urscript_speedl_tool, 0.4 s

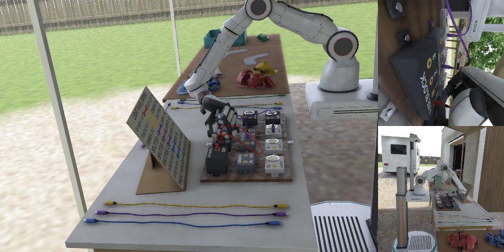R 55 624 1440, -22 55 -81, 96 0 -26, 0, tips 24 54 153, 26 81 156, 9 64 89, -15 61 80, -31 59 72. Base. Camera 687, -4 36 93, 99 11 0

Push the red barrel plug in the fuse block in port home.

speedl(in_tool([-0.011, 0.000, -0.006, 0.00, 0.00, 0.00]), a=5)
rq_move(255)
set_thumb([0.000, 0.000, 0.000])
set_index([0.000, 0.000, 0.000])
set_middle([0.000, 0.000, 0.000])
set_ring([0.000, 0.000, 0.000])
set_little([0.000, 0.000, 0.000])
set_base([0.000, 0.000, 0.000])
